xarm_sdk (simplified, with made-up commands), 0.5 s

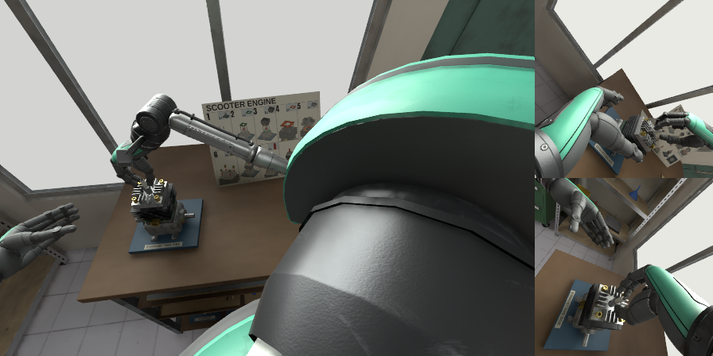R 523 -182 223, 2 1 -100, 89 46 2, 21, tips 15 29 124, 24 65 125, 6 65 125, -10 41 66, -21 39 60. L 563 -22 216, -23 -97 -12, -92 17 35, 96, tips 15 12 123, 21 -106 124, 4 -106 125, -13 -107 122, -28 -104 102. Base. Head -54 48. Camera 47 -64 643, 39 -55 -74, -81 -58 0
right.set_servo_cartesian([523.1, -182.4, 222.6, 178.7, -0.1, 117.5])
right.set_gripper_position(186)
right.move_thumb(15.1, 28.8, 124.3)
right.move_index(23.7, 64.6, 125.3)
right.move_middle(6.1, 65.0, 125.4)
right.move_ring(-9.8, 40.6, 65.6)
right.move_little(-21.1, 39.2, 59.8)
left.set_servo_cartesian([563.5, -22.2, 215.7, 108.1, -68.3, -30.2])
left.set_gripper_position(850)
left.move_thumb(15.0, 12.0, 123.1)
left.move_index(21.1, -105.6, 124.2)
left.move_middle(4.0, -106.2, 125.3)
left.move_ring(-12.6, -106.9, 121.5)
left.move_little(-28.1, -104.4, 102.2)
base.move(0.0, 0.0, 0.0)
head.move(-54.3, 47.5)

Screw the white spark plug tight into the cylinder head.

right.set_servo_cartesian([523.5, -184.2, 207.6, 178.8, 0.5, 132.5])
right.set_gripper_position(220)
right.move_thumb(15.1, 26.8, 124.3)
right.move_index(23.7, 66.6, 125.3)
right.move_middle(6.1, 67.0, 125.5)
right.move_ring(-9.9, 40.6, 65.7)
right.move_little(-21.5, 39.1, 59.3)
left.set_servo_cartesian([563.6, -22.5, 215.6, 108.1, -68.2, -30.2])
base.move(-0.1, 0.2, 0.0)
